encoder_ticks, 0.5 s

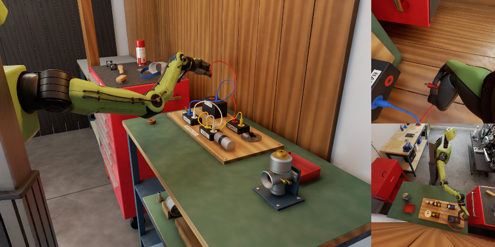R joints 50 49 62 -53 -39, 594 -722 210, -1 -90 -44, 99 -5 10, 1, tips 18 36 105, 18 58 107, 6 45 62, -11 43 55. Torso joints 608. Base. Camera -770 -502 518, 92 -5 -38, -7 -100 -3
2620,2611,2757,1442,1609,1,18,36,105,18,58,107,6,45,62,-11,43,55,608,0,0,2048

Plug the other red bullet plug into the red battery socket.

2519,2607,2721,1524,1615,0,19,41,103,19,54,105,6,45,62,-10,43,55,608,0,0,2048
